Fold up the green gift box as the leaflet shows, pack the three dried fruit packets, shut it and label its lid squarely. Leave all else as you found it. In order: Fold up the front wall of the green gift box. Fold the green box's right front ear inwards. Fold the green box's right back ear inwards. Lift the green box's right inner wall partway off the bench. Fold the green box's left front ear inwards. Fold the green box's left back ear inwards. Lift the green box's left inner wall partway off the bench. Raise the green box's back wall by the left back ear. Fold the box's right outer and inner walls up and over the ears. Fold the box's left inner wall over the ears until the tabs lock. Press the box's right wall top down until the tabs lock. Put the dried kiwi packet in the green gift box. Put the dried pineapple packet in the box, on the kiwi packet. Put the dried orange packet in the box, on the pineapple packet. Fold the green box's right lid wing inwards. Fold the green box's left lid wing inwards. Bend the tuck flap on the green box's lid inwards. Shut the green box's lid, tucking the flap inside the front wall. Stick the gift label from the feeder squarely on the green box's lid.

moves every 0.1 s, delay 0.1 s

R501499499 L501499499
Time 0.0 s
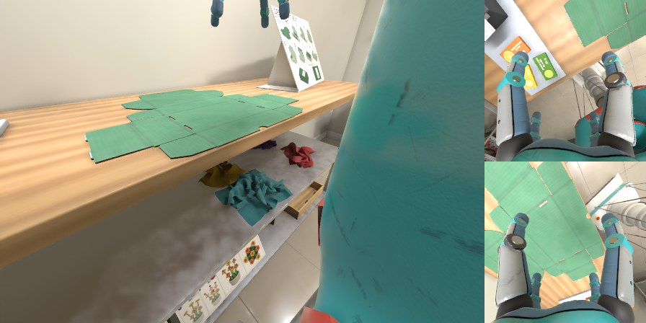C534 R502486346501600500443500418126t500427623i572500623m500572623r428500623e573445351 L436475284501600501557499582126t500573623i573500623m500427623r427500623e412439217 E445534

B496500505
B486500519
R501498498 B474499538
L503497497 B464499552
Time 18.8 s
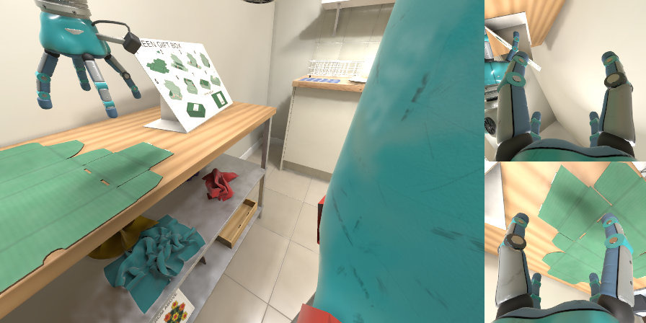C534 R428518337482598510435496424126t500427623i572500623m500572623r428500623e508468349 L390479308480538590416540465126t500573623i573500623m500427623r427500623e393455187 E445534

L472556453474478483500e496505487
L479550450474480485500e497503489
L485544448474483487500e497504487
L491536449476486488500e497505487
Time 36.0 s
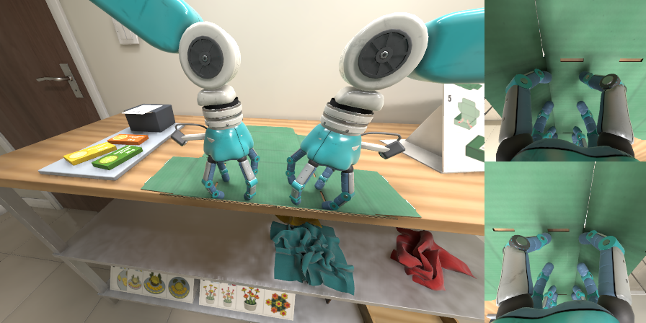C532 R532552305488599502421492439060t500464623i535500623m500537623r463500623e603492271 L497551309512599499440508580059t500536623i536500623m500463623r463500623e431457312 E512532

R498499484 L498499485
R498499492i502500500 L499500491
R499500497 Li501500500
Ri501500500
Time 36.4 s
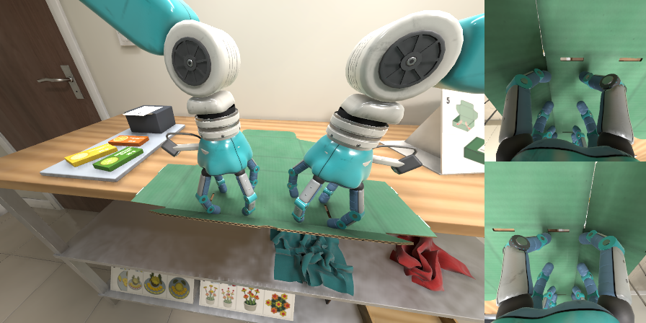C532 R531553300488599502421492439060t500464623i536500623m500537623r463500623e604492271 L497552304512599499440508580059t500536623i536500623m500463623r463500623e432457312 E512532

hold
R500497500 L500499501t500504500i505500500m500497500r497500500
R501489505 L501499506t500512500i515500499m500488500r488500500
R501478510 L503498511500500501500t500515500i516500500m500486500r485500500
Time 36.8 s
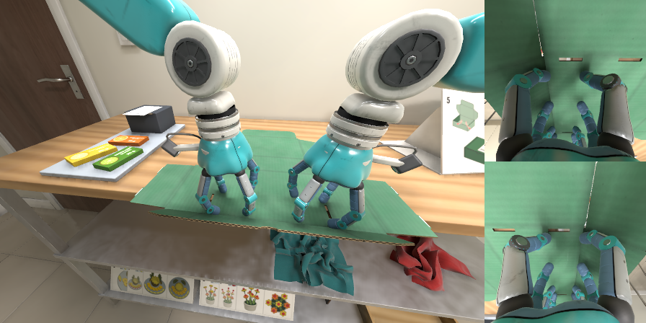C532 R532551301488599502421491439060t500464623i537500623m500537623r463500623e604491271 L497553306512599499440508580068t500541624i541500623m500460623r460500623e432457312 E512532

R501468507 L505498509501500503500i511500500
R500462499500501500500 L507498504501500505500i504500500r494500500
R501465493499504500500 L509498501501500506500
R502474488498510499500 L508499500501500506500
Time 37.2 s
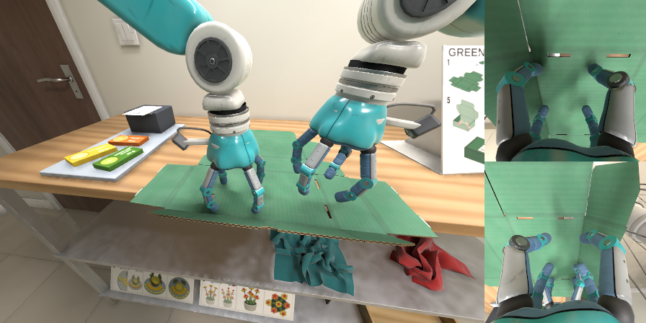C532 R532537302488599502420491441060t500464623i537500623m500537623r463500623e605484272 L500552308505600499440504580089t500552624i552500623m500449623r449500623e437458312 E512532

R505485479497525498500 L505501500501500505500m500499500
R508494469495539498500 L503503500
R510499462495546498500 L501505500500500501500
R510499461495549497500 L500506499
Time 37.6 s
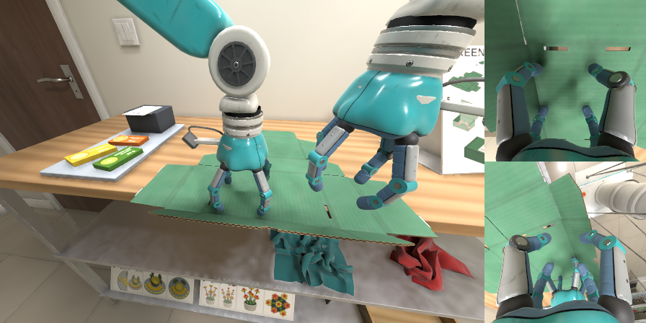C532 R535534290491600502401492489060t500464623i537500623m500537623r463500623e609483270 L501554309500600500440500580089t500552624i552500623m500449623r449500623e441459312 E512532

R510499461495551496500 L500505499
R510500462496551496500
R510500462497550497500
R510499465498547497500
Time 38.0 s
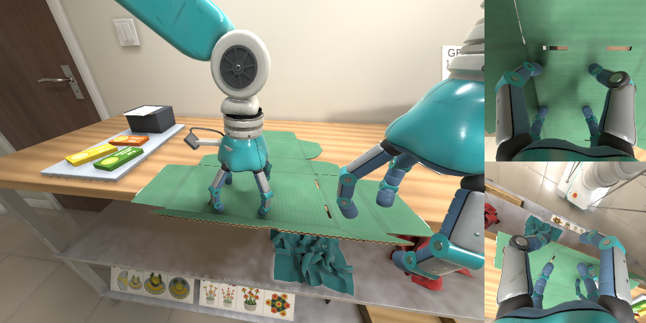C532 R540534273498600501420497561060t500464623i537500623m500537623r463500623e613486267 L502554309500600500440500580090t500552624i552500623m500449623r449500623e441459312 E512532

R506499478498530498500 Lm500499500r499500500
R502499493499511499500
hold
R500499500
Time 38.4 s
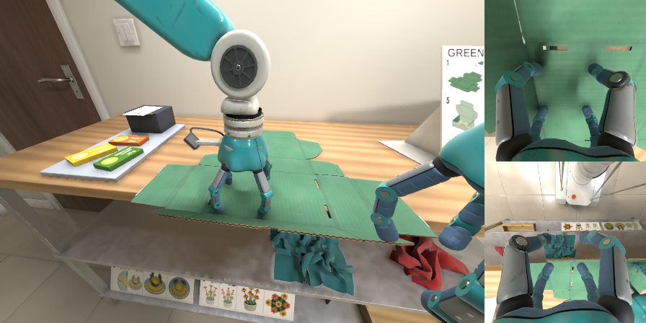C532 R541534267500600501439499580060t500464623i537500623m500537623r463500623e613487266 L502554309500600500440500580090t500552623i552500623m500449623r449500623e441460312 E512532

R497500499500498500500 L499503498i499500501
R481503499503487499500 L499497499r498500501
R465507499507475498500 L500491501e501493499
R458508498508471497500 L501490507r500500501e501493499
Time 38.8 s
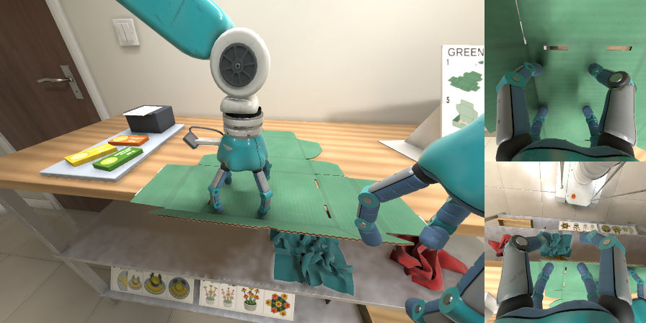C532 R536535267500600504429498571060t500464623i537500623m500537623r463500623e609488269 L501553309500600500440500580090t500552623i552500623m500448623r447500623e441459312 E512532

R462509497507473497500 L502493514r501500500
R473511498505481498500 L504496523
R483514499503488499500 L505498530501501500500
R492524500 L505499528
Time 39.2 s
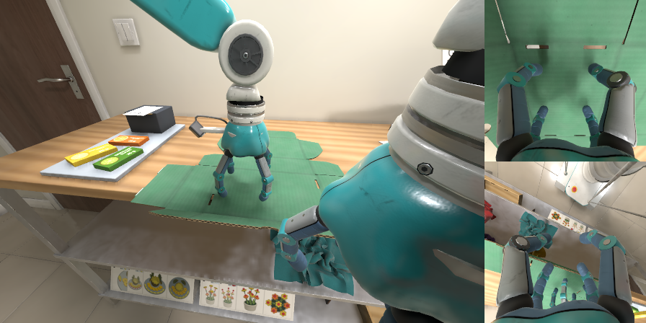C532 R521541267502599513409496540060t500464623i537500623m500537623r463500623e590491277 L503551319500600500440500580090t500552623i551500624m500448623r448500624e441460312 E512532

R497530499501498500500 L504500521
R499520499 L502503512
R500506499 L500506505
L500509502
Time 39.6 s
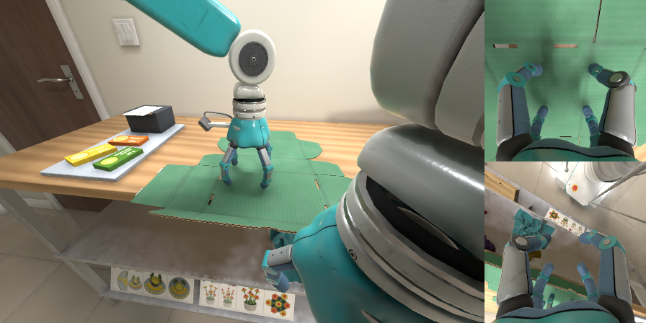C532 R520550267502599514408496539060t500464623i537500623m500537623r463500623e590495276 L504553325500600500440500580090t500552623i551500624m500448623r448500624e442463312 E512532

R501499501 L500509500
R502498511 L500507499
R502497522 L499507498500500500500i499500500
R503492525 Lm500501500e502501500
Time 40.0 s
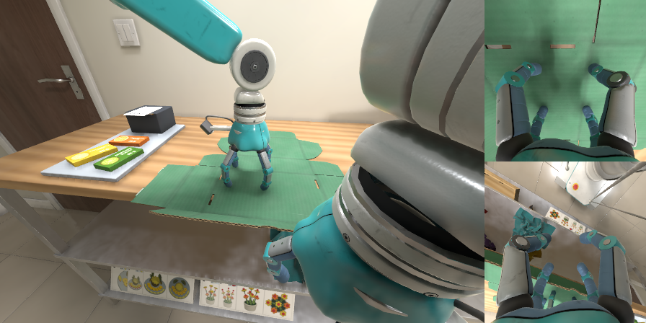C532 R521550270502599514408496539060t500464623i537500623m500537623r464500623e591495276 L505554326500600500440500580090t500552623i553500623m500448623r448500623e443465312 E512532

R504488525r499500500
R504487525 L499506498
R503490525 Li498500501m500501501
R503495525 Lr501500500
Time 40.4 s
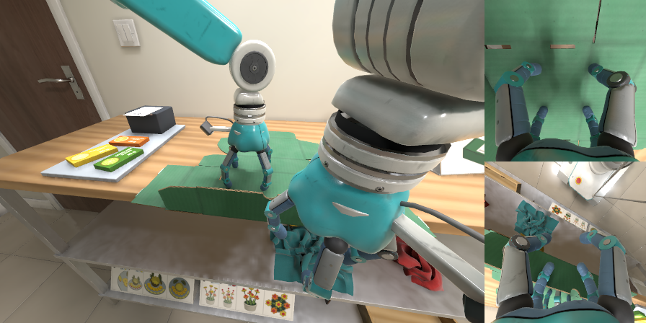C532 R522546283502599514408496539060t500464623i537500623m500537623r465500623e594489277 L505555326500600500440500580090t500552623i553500622m500448623r448500623e443464312 E512532

R503500524r497500501
R503502522r496500501
R503504520r494500501
R502503513
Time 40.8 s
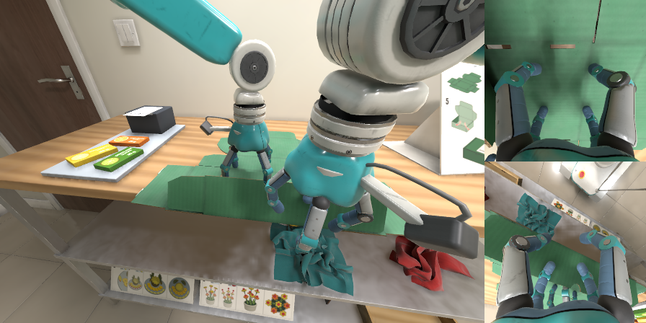C532 R524547292502599514408496539060t500464623i537500623m500537623r467500623e595488277 L505555326500600500440500580090t500552623i553500623m500448623r448500623e443464312 E512532

Rr493500501 Li497500501m500501501
Rr491500501
Rr490500501
Rr489500501
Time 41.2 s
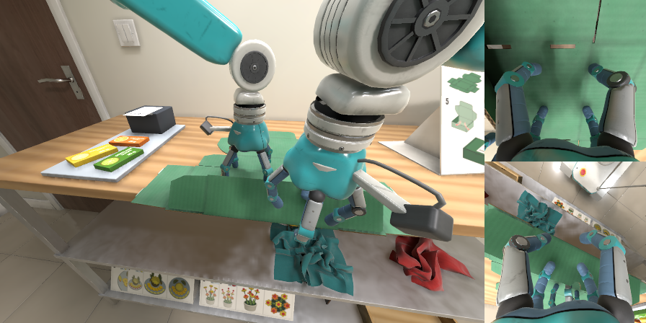C532 R524547293502599514408496539060t500464623i537500623m500537623r467500623e595488277 L505554326500600500440501580090t500552623i553500623m500448623r448500623e443464312 E512532

Rr489500501
Rr489500501
Rr489500501 Li496500501
hold
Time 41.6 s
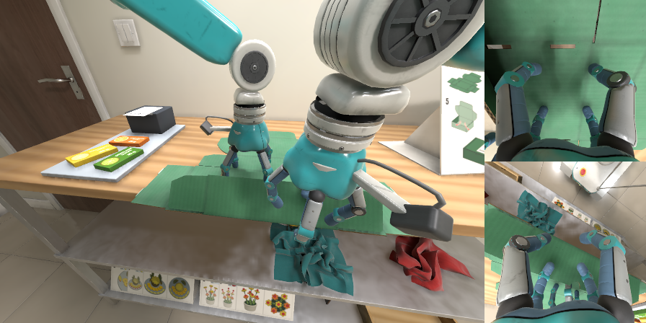C532 R524547293502599514408496539060t500464623i537500623m500537623r464500623e595488277 L505554326500600499440501580090t500552623i553500623m500448623r448500623e443464312 E512532

Rr490500501
Rr490500501 Lm500502501
Li496500502r502500501
R499499493r491500501
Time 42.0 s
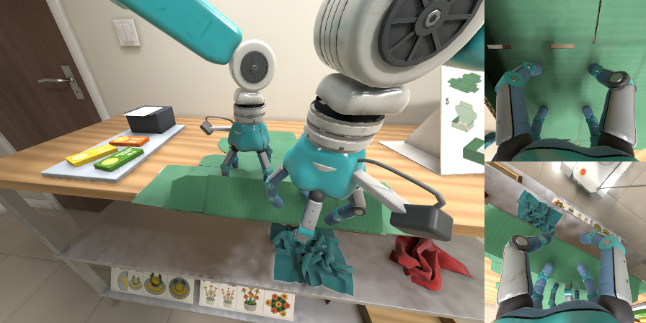C532 R524547293502599514408496539060t500464623i537500623m500537623r462500623e595488277 L505554326500600499440501580090t500552623i552500623m500448623r448500623e443464312 E512532

R498497482
R497496474r495500501 Li495500501
R497496472
R496498470r500500501 Lr502500500
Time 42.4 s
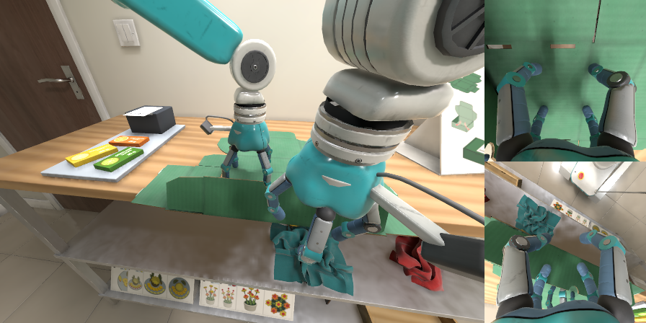C532 R523546284502599515408496539060t500464623i537500623m500537623r456500624e594489277 L505554326500600500440500580090t500552623i552500624m500448624r448500624e443464312 E512532

R495500467r502500500
R499499472499502500500r504500499 Li495500500
R504495482498505501500r506500499
R513490489496512502500r505500499e514497496 L499501498m500502500
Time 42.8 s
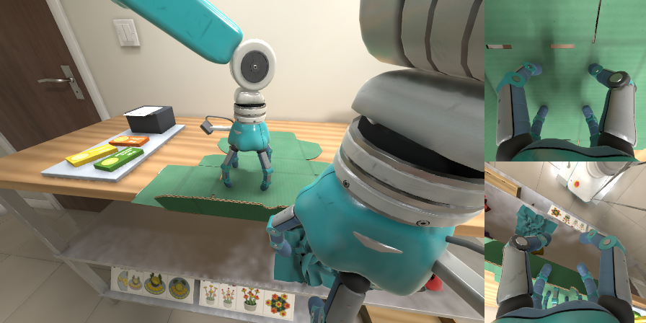C532 R522545272501599513409496542060t500464623i537500623m500537623r459500624e593492276 L505554326500600499440501580090t500552623i552500623m500448623r448500623e443464312 E512532

R524484492494520503500 L499493497
R533477493493527503500r502500500 L497489491
R539473492492532502500 L495491482i501500500m500499500r499500500
R530479493493525501500r501500500 L492496473i503500500
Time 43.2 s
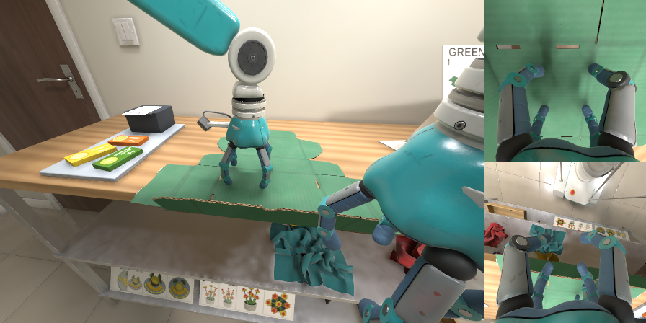C532 R536536268500600503432498574060t500464623i537500623m500537623r463500623e608488270 L503551321500600500440500580089t500552624i548500624m500450624r450500623e441461312 E512532

R513491496497511501500 L491498467e496487499
L491500471e498490499
L494502480e498497500
L497506490e502502500
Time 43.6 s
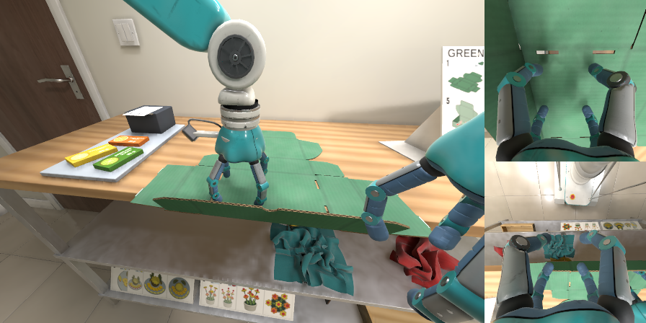C532 R539534268499600500440499580060t500464623i537500623m500537623r463500623e611487268 L500552310500600501440499580090t500552623i551500624m500449624r449500623e440458312 E512532

L499510496
L500509499
Li501500500
hold
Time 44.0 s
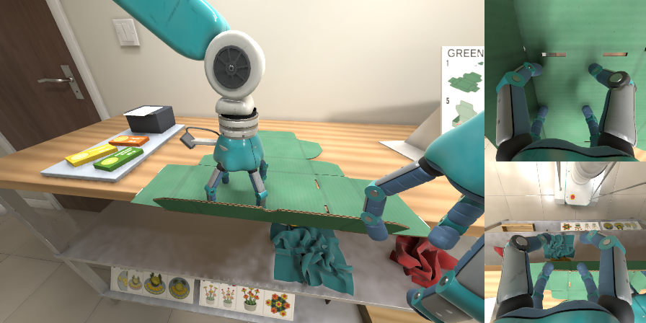C532 R539534268499600501440499580060t500464623i537500623m500537623r463500623e611487268 L500554310500600500440500580090t500552623i552500623m500449623r449500623e441458312 E512532

Lr499500500
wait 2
R500499500
R500499501 Lr498500500
Lm500499500
hold
